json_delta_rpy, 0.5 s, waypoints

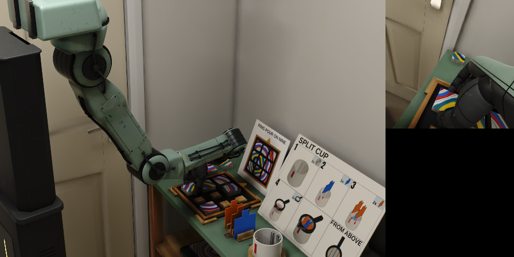R 533 145 833, -31 4 -95, 13 99 0, 29, tips 20 23 148, 19 87 150, 8 54 76, -13 51 68. Camera -564 -1308 1962, 54 71 -44, 80 -60 1

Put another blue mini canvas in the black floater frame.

{"arm": {"position": {"x": 0.1, "y": -0.2, "z": -1.8}, "grip": 0.26, "thumb": {"thumb_x": 0.0, "thumb_y": -1.0, "thumb_z": 0.0}, "index": {"index_x": 0.0, "index_y": 0.6, "index_z": 0.3}, "middle": {"middle_x": 0.0, "middle_y": -0.3, "middle_z": 0.2}, "ring": {"ring_x": 0.0, "ring_y": 0.0, "ring_z": -0.1}}}
